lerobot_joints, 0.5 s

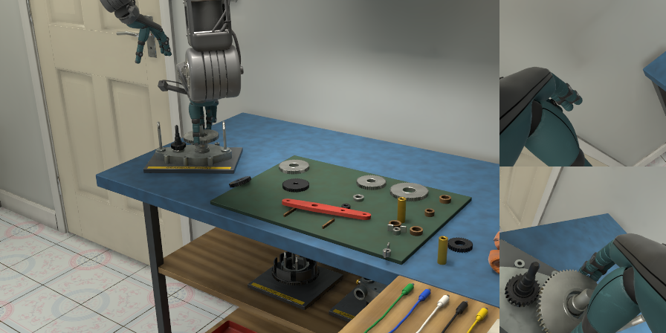R joints -9 17 -64 100 -15 -45 29, 210 87 884, -2 6 -100, 72 70 2, 85, tips 15 -4 125, 24 97 127, 6 95 125, -10 43 56. L joints -9 104 -56 120 -26 -29 130, 299 491 1012, 1 0 -100, -99 -17 -1, 96, tips 15 12 123, 21 -106 124, 4 -106 125, -13 -107 122. Torso joints 603. Base. Camera -648 -1366 1473, 53 76 -38, 81 -59 -5
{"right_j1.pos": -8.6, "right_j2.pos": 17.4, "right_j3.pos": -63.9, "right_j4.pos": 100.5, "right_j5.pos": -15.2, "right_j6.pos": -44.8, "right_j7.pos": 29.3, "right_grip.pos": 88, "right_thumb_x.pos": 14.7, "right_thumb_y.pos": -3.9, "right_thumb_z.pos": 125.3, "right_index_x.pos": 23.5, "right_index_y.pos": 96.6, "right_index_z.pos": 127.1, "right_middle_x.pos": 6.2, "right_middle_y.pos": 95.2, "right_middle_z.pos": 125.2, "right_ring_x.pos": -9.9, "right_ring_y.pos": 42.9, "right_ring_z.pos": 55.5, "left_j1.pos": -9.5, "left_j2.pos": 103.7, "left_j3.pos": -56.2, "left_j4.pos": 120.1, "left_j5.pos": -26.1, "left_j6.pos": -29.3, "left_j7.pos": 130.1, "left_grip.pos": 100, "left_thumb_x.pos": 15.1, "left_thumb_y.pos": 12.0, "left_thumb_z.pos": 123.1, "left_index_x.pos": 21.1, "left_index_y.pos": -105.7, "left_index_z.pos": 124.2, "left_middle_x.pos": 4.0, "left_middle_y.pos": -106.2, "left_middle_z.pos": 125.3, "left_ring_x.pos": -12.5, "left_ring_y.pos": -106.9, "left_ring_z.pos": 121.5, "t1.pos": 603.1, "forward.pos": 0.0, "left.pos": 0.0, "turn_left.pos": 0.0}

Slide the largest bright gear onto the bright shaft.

{"right_j1.pos": -8.4, "right_j2.pos": 16.1, "right_j3.pos": -63.5, "right_j4.pos": 95.6, "right_j5.pos": -16.2, "right_j6.pos": -41.1, "right_j7.pos": 30.1, "right_grip.pos": 73, "right_thumb_x.pos": 14.4, "right_thumb_y.pos": 20.5, "right_thumb_z.pos": 127.4, "right_index_x.pos": 23.1, "right_index_y.pos": 89.6, "right_index_z.pos": 128.8, "right_middle_x.pos": 6.2, "right_middle_y.pos": 78.6, "right_middle_z.pos": 124.1, "right_ring_x.pos": -9.9, "right_ring_y.pos": 42.9, "right_ring_z.pos": 55.4, "left_j1.pos": -9.5, "left_j2.pos": 103.7, "left_j3.pos": -56.2, "left_j4.pos": 120.1, "left_j5.pos": -26.1, "left_j6.pos": -29.2, "left_j7.pos": 130.0, "left_grip.pos": 100, "left_thumb_x.pos": 15.0, "left_thumb_y.pos": 12.0, "left_thumb_z.pos": 123.1, "left_index_x.pos": 21.1, "left_index_y.pos": -105.6, "left_index_z.pos": 124.2, "left_middle_x.pos": 4.0, "left_middle_y.pos": -106.2, "left_middle_z.pos": 125.3, "left_ring_x.pos": -12.6, "left_ring_y.pos": -106.9, "left_ring_z.pos": 121.5, "t1.pos": 603.2, "forward.pos": -0.1, "left.pos": 0.1, "turn_left.pos": 0.0}
